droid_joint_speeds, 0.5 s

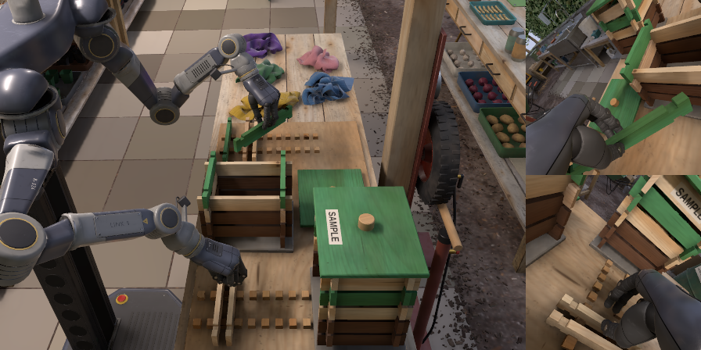R joints 74 80 -124 109 25 -40 70, 450 -285 105, 4 0 -100, 100 2 4, 15, tips 15 32 124, 24 62 125, 6 62 126, -10 40 66, -21 39 59. L joints 31 34 -23 97 40 -95 -32, 519 203 216, 4 -2 -100, -77 64 -4, 8, tips 15 -35 125, 24 -57 126, 6 -58 126, -10 -41 57, -21 -40 52. Torso joints 722. Base. Camera 597 -1029 1025, -5 77 -63, 100 4 -3

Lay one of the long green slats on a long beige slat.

[0.04, -0.09, -0.07, -0.21, -0.06, 0.18, -0.07, 0.84, 0.000, 0.000, 0.000, 0.000, 0.000, 0.000, 0.000, 0.000, 0.000, 0.000, 0.000, 0.000, 0.000, 0.000, 0.000, -0.40, 0.32, -0.09, -0.07, 0.32, -0.18, 0.02, 1.00, 0.000, 0.000, 0.000, 0.000, 0.000, 0.000, 0.000, 0.000, 0.000, 0.001, -0.003, -0.001, -0.001, -0.002, -0.002, 0.000, 0.000, 0.000, 0.000]
